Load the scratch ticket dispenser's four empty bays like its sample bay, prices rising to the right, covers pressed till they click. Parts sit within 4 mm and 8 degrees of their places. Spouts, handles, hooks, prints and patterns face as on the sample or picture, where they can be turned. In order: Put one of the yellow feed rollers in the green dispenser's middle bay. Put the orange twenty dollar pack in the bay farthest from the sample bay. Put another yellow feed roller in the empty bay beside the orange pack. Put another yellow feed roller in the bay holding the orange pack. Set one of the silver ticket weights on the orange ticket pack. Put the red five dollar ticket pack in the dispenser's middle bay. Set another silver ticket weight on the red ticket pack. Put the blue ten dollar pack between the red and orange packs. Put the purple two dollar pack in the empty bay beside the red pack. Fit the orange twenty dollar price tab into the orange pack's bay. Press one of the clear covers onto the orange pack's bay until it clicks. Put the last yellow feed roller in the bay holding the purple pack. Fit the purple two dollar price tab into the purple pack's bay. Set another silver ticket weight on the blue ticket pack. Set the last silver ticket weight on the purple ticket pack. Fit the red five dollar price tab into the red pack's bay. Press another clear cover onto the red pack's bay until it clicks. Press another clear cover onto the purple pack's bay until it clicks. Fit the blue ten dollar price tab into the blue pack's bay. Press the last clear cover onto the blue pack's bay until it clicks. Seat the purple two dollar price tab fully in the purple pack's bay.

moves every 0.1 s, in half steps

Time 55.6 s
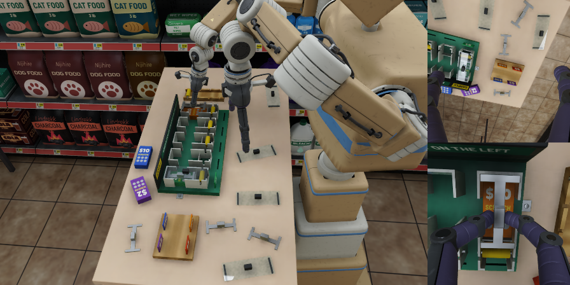C546 R463738535479598502510500600007t500488645i500512646e516637557 L504658416500600500520500402126t500575646i500426647e534586370

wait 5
R504496498
hold
hold
hold
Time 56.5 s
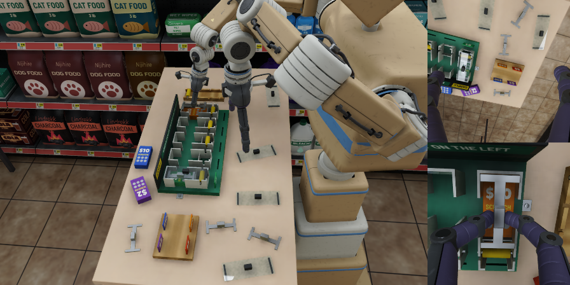C546 R463738535479598502510500600007t500488645i500512646e516637557 L504658416500600500520500402126t500575646i500426647e533586370

R504500498502500500500
R504502498
R502506498502500498500
R502506498
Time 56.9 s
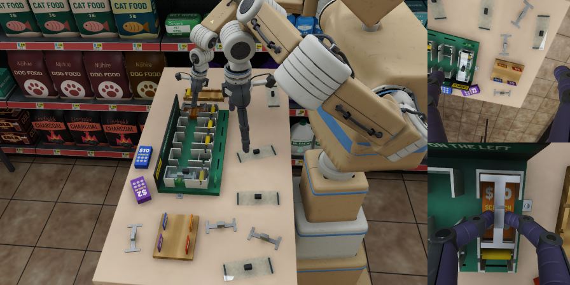C546 R463740534480598503510499600007t500488645i500512646e516638556 L504658416500600500520500402126t500575646i500426647e533586370

R504508498
R504508498
R502508500
R502508500
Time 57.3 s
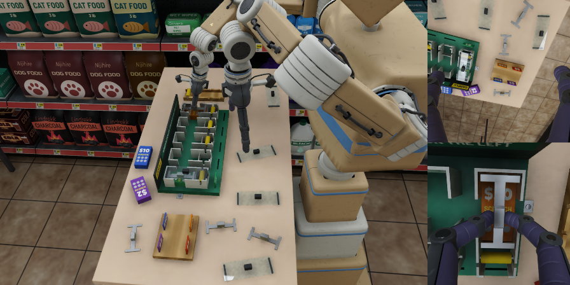C546 R463742535480598503510499600007t500488645i500512646e516640555 L504658416500600500520500402126t500575646i500426647e533586370

R504508498
R504508498
R502508498
R502506498
